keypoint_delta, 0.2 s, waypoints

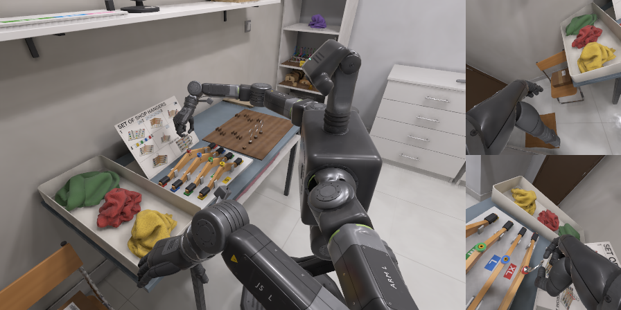R -224 613 1054, 0 100 0, -59 0 -81, 9, tips 17 30 106, 18 65 107, 6 44 74, -10 40 66, -22 39 60. L -119 512 298, 0 100 0, 98 0 -18, 96, tips 15 12 123, 21 -106 124, 4 -106 125, -13 -107 122, -28 -104 102. Base. Camera 806, 0 57 82, 100 0 0

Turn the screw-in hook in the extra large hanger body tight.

R500523499493499498507499500t500499500i500500500m500500500l501500500 L500500500500501499500501499 B500501500
